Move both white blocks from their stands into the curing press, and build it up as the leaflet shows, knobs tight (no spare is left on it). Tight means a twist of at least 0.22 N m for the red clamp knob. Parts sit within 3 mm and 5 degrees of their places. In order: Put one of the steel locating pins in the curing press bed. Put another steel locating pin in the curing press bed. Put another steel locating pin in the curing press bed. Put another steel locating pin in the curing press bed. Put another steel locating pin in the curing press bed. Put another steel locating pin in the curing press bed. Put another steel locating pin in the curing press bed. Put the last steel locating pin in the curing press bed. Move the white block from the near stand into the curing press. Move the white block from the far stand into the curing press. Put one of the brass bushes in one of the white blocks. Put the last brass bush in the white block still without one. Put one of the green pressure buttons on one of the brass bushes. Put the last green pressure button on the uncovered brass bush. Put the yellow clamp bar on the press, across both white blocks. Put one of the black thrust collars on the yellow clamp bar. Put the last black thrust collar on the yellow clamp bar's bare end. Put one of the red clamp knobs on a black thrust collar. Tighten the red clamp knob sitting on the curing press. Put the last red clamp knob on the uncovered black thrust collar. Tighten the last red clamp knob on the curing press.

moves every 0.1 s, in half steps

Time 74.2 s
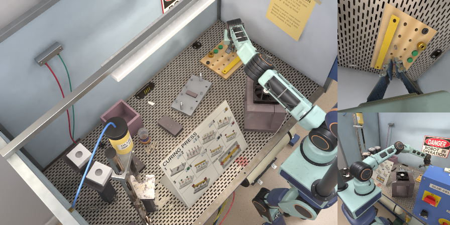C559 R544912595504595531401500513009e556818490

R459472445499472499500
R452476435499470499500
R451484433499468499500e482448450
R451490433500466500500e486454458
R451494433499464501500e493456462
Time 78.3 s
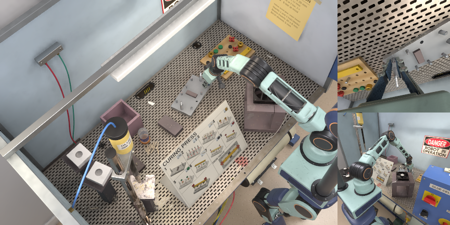C559 R507920546479595524424499435016e549797470

R508456511499500499500
R517454526497502497500
R534456548497504497500
R549460570497504497503
R558470581496504496500
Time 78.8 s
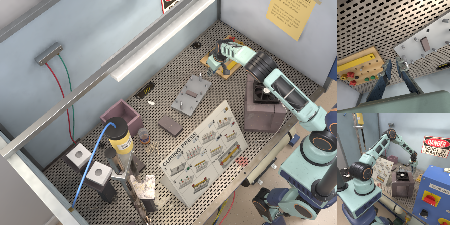C559 R516909559482596522422500437019e553793473

R560478584496504496503
R559486582496506496500
R563492584496506496500
R562498585496504496500e528550557
R559504582497504497500
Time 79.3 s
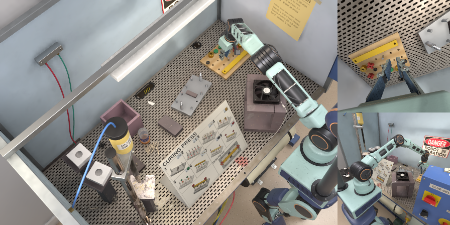C559 R532906579487597518420500440020e561803488

R546516567499504499500
R534526545
R518532524500502500500
R504530507
R499520501
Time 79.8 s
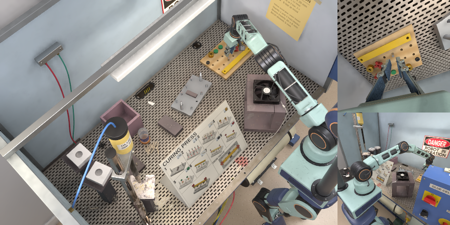C559 R539913590488598517418500442020e566815497

hold
hold
hold
hold
R500510500
R500522500501500499500
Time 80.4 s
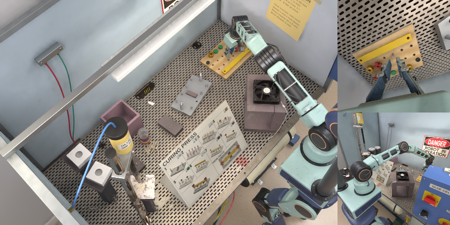C559 R539915590488598517418500442020e566815497

R503536500
R503540500
R501534501
R500526500
hold
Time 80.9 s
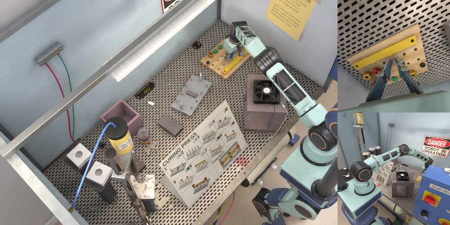C559 R540923590489598517418501442020e566821499

R500502500
R500500500
R500500500500500500480
hold
R500500500
hold
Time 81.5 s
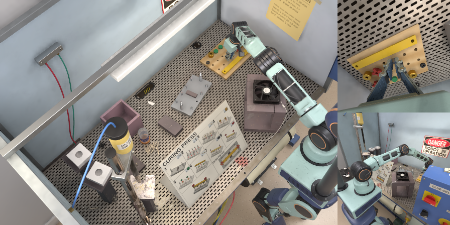C559 R540923590489598518418501442009e566821499

hold
hold
hold
hold
R500492500
R500482500
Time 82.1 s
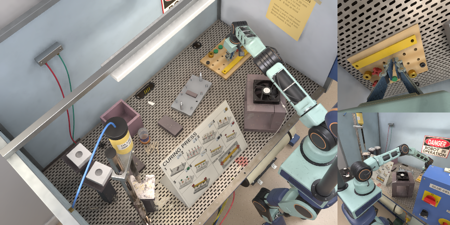C559 R540922590489598518418501442009e566820499

R500472500
R500466500
R499470499
R500476500
R500486500
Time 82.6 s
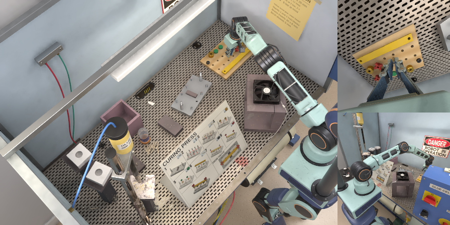C559 R540915590489598518418501442009e566816497

hold
R500500500
hold
R499498499
R494490486
R486478472
R475464452501498501500e470446456
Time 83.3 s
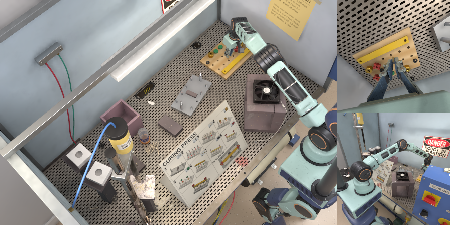C559 R538911586488598518418501442009e565811495

R468462436e468438445
R471476442
R479494459
R489504480
R496500496500500500500
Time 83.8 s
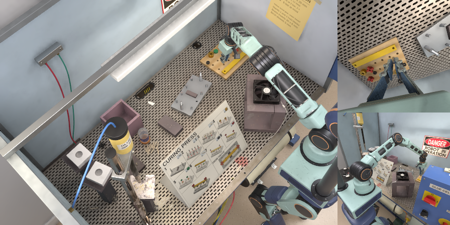C559 R532907575488598518419501442009e559801485

R500500500
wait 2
B499503500
B499508500
B499514500
B499519500
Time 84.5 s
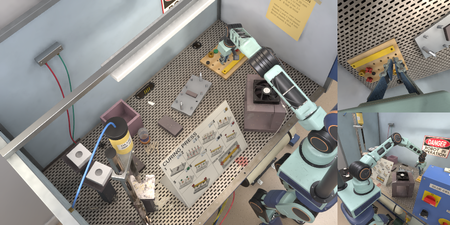C559 R530907572488598518419501442009e557801482

B498523500
B498527500
B498530500
B498533500
B498535500
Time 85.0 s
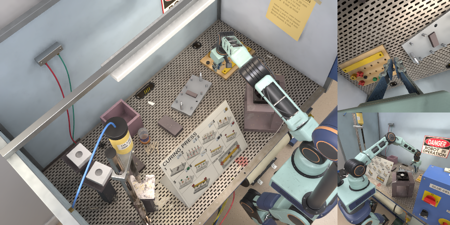C559 R520907561488598518419501442009e547801471

B497536500
B497536500
B498534500
B498532500
B498530500
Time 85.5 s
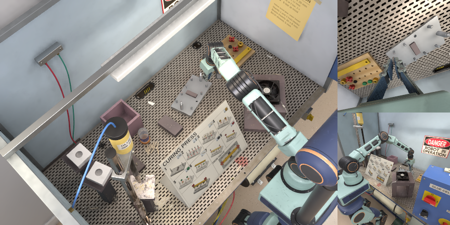C559 R507907546488598518419501442009e534801456

B498527500
B498523501
B499518500
B499512500
B500507500
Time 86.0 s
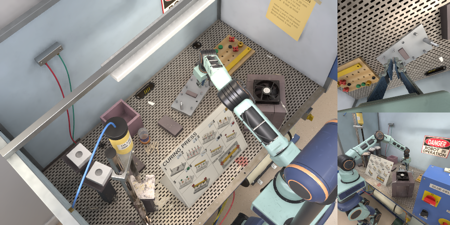C559 R499907537488598519419501442009e527801447

hold
hold
hold
hold
hold
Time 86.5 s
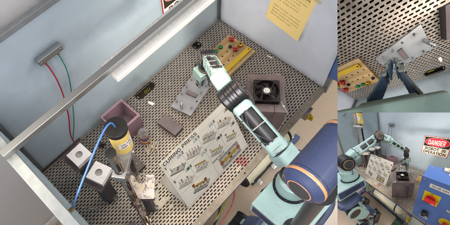C559 R499907537488598518419501442009e526801447

R494500489
R489502474
R480504455
R476512445499500499500
R479522453
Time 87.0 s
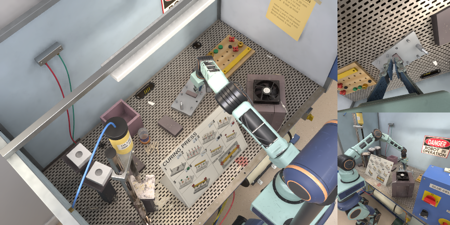C559 R495909528488597518419501442009e524797442

R487532470
R496532487497500500500
R500526497
R500516500
hold
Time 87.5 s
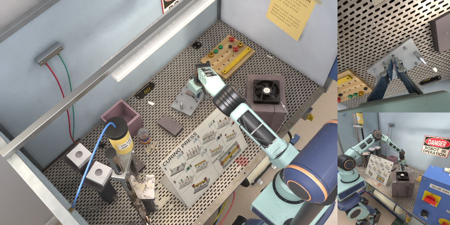C559 R494916524488598517419500442009e522799441

hold
hold
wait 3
R503506500503500500500
R504514499504500499500
R501516499
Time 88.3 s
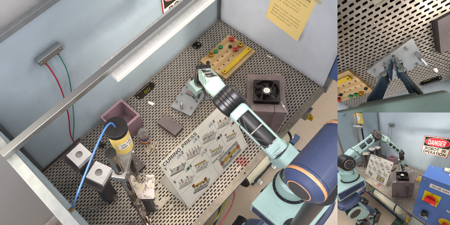C559 R494917524488598519419502442009e522799441

R500514500501500499500
R500514500
R500516500
R501518501
R501516501
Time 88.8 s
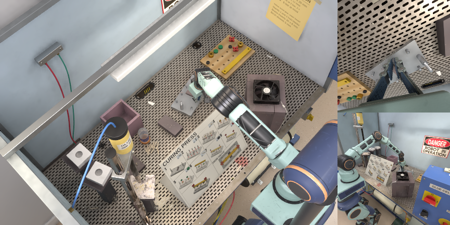C559 R494922524489598519419503442009e521802442

hold
R500504500
hold
hold
R500502500500502500514
R500502500500502500507
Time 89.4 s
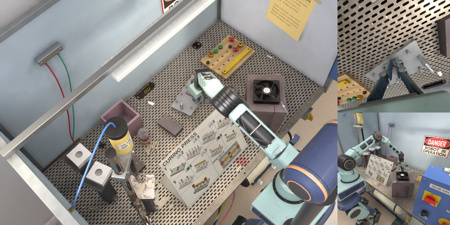C559 R494922524489597520419502442011e521802442

R500502500500500500500
hold
hold
hold
R500482500
R500462500
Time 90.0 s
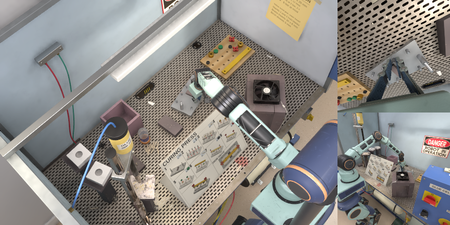C559 R494921524489597519419502442016e521801442

R500434500501494501500e506462480
R499414499503488503500e514446475
R493400496504486504500
R492396491506484506500
R489396486506482506500
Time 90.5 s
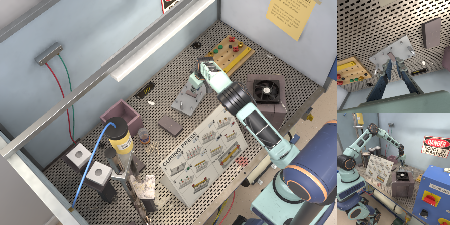C559 R493895523482596522426502433016e526786435

R483396480506482506500
R478398474506480506500
R475404469506480506508
R469406463506480506500
R463410455504480507529
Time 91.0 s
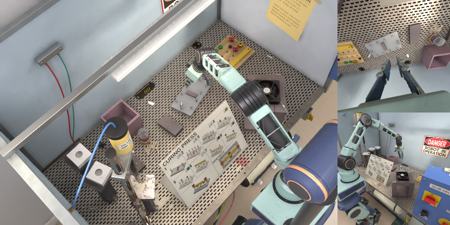C559 R486868514472593524440502420027e536770424

R455416446503480508500e526464455
R451424442504480507533
R447434437504480507500
R444442435503480508534
R440450428501478510500
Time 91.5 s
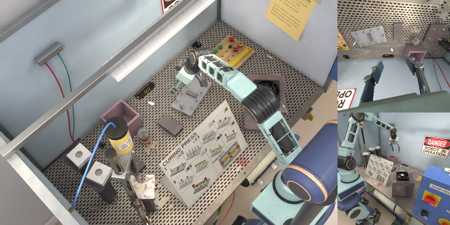C559 R471849497461590521456502410080e543761412

R437460425503478508534
R434468422503478508500
R433474420501478510532
R431480419501478510500
R430484420501480510500
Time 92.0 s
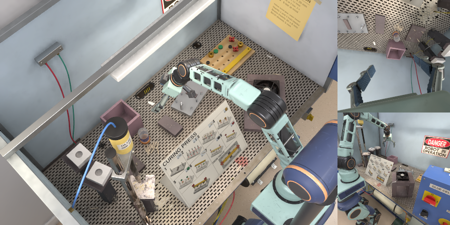C559 R453842475450585514475501403130e546757406

R430490420501480510500e493498482
R428496419500478511500e487500484
R430502420500480511500e487504490
R428504419500480511500
R428506419500480508500
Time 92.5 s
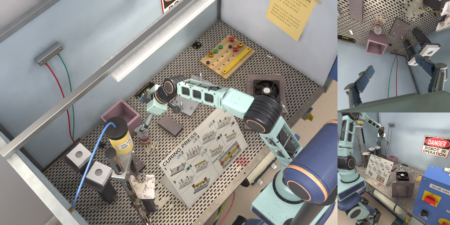C559 R433841453440580504494501400130e543758402

R428508422500480508500
R428510422499482510500
R428514419499482510500
R428514422499482510500
R428516422499482510500
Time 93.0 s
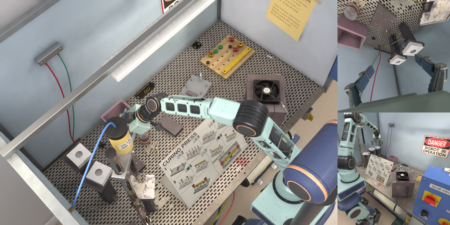C559 R413845432435575492512500401130e535763402

R430518423497484508500
R430518423497484508500e456530493
R430520420497484508500
R434522425499486507500
R445524439499490507500
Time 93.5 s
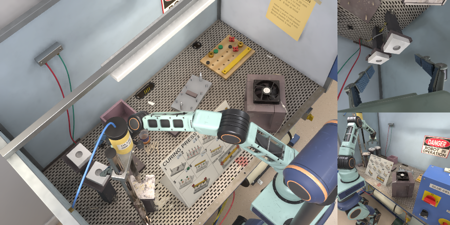C559 R394850411432571482526500403130e522772400

R461528457499492507500
R480530477
R494530494
R500518500
R501508501
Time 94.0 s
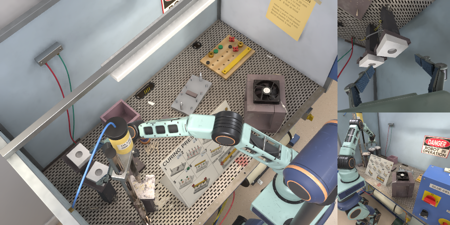C559 R390857407431569479529500404130e518777401

hold
hold
hold
R503510500
R504522499
R504534499
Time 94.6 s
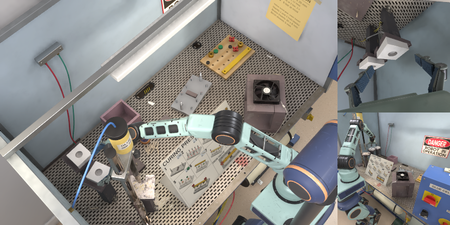C559 R390860406431569480529500404130e517777402

R504540496
R503536497
R500526500
R500514500
hold
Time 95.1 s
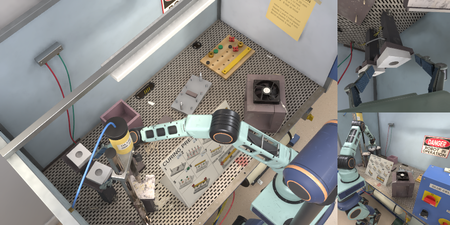C559 R391867406431569479529500404130e516780405

hold
R500498500500500500460
R500500500500500500460
R500500500500500500460
R500500500500500500460
R500500500500500500490
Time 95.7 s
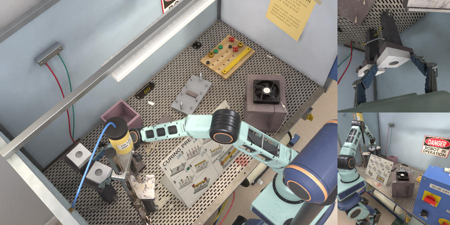C559 R391867406431569479529500404111e516780405

R500500500500500500490
R500500500500500500490
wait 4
R500488500
R500474500
R500462500
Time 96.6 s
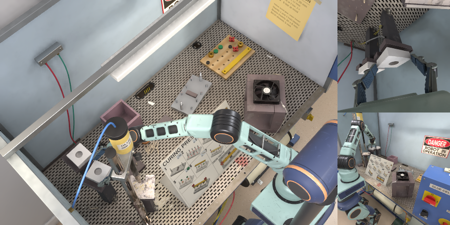C559 R391865406431569479529500404111e517779404

R500464500
R500476500
hold
hold
hold
R510490513
